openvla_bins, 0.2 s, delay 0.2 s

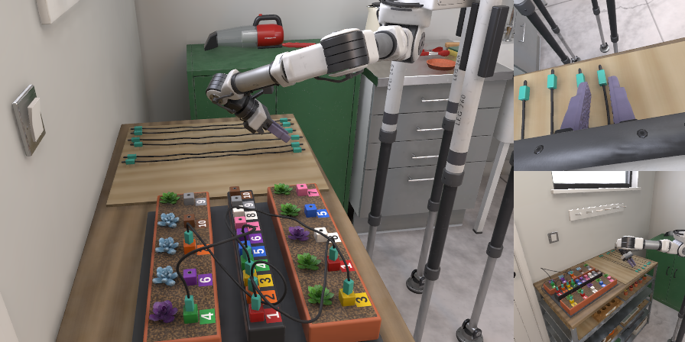R 77 -100 1309, 76 51 39, 13 47 -87, 24. Base. Camera 609, -1 -87 -48

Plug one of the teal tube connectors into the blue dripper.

138 139 136 128 128 128 55 128 128 128
